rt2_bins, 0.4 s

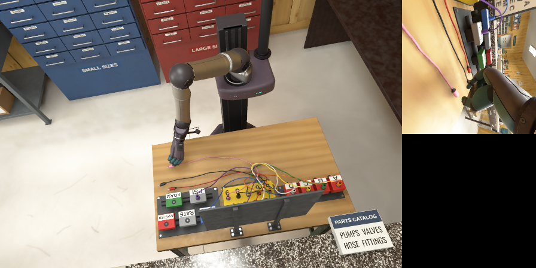R 349 -403 59, 8 -60 -80, 99 13 0, 11, tips 15 28 124, 15 65 126, 6 43 74, -10 40 66, -21 39 59. Base. Camera 1012 -174 1408, -51 -4 -86, 12 99 -12

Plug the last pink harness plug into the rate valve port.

0 128 121 108 94 124 130 225 128 128 128 128 128 128 128 128 128 128 128 128 128 128 128 128 128 128
